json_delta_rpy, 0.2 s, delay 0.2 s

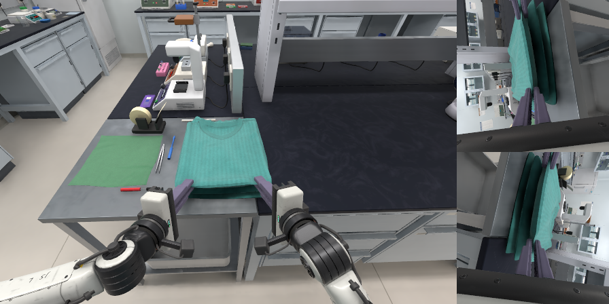R 488 -87 919, 88 27 -39, 39 7 92, 7. L 478 113 919, 89 -23 -39, -41 -2 -91, 7. Base. Head 0 45. Camera 151 0 1375, 71 0 -70, 0 -100 0

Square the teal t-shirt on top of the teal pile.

{"right": {"grip": 0.20}, "left": {"grip": 0.20}}
